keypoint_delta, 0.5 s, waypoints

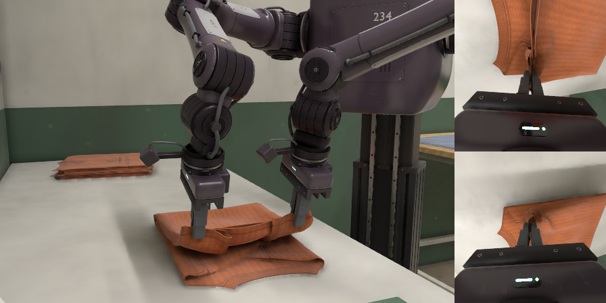R -52 260 732, -9 96 25, -30 -27 91, 4. L 132 260 794, -9 96 25, -30 -27 91, 4. Base. Camera 341, 0 16 99, 100 0 0

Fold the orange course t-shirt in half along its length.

R509529475494497513492491520 L509528475492491520494497513 B500500500
